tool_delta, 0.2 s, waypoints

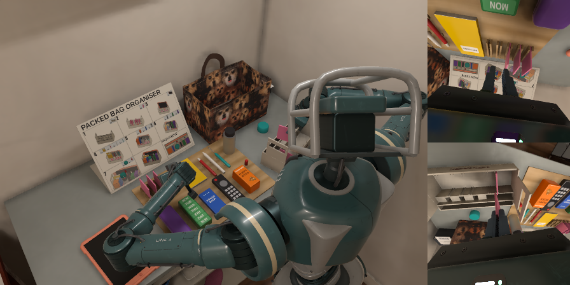R 305 912 956, -28 95 14, -45 0 -90, 3. L -160 985 781, -34 77 54, -84 0 -54, 16. Base. Camera 1102, 0 72 70, 100 -1 0

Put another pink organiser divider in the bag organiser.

R536483534506500518497 L505518508491501490501 B500500500
